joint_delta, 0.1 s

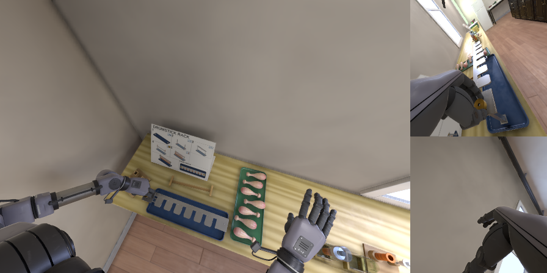R joints -25 3 138 164 14 -164, 447 -165 519, 89 -5 -45, 45 1 89, 96, tips 15 -12 123, 26 105 124, 5 106 125, -16 106 122, -40 102 103. L joints -45 55 110 85 -36 -70, 202 395 194, 0 0 -100, -51 86 -1, 18, tips 15 -31 123, 22 -64 125, 5 -64 125, -12 -43 56, -28 -40 51. Torso joints 783. Base. Camera 218 38 1043, 45 30 -84, 55 -83 0

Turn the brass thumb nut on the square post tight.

R500501500500500501500i500500500r500500500 L513500495512470467485t503469486i499515495m500516493r500500500l500500500 B500500500
